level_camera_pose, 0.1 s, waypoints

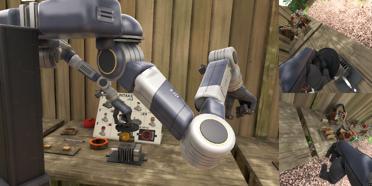R 341 222 734, 0 100 0, 86 0 51, 11, tips 17 29 107, 18 66 108, 6 44 74, -10 40 66, -21 39 59. L -72 369 1043, 0 100 0, -93 0 37, 0, tips 17 -35 106, 19 -56 108, 6 -45 63, -10 -42 56, -22 -42 51. Base. Camera 533, 1 18 98, 100 -3 0
R585556434500600500586500551011t500500500i500500500m500500500r500500500l500500500 L482592511500600500407500537000t500500500i500500500m500500500r500500500l500500500 B500500500

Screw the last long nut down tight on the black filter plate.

R585555434500600500586500551012t499500500 L482592511500600500414500551001t501489495i502510493l501501501
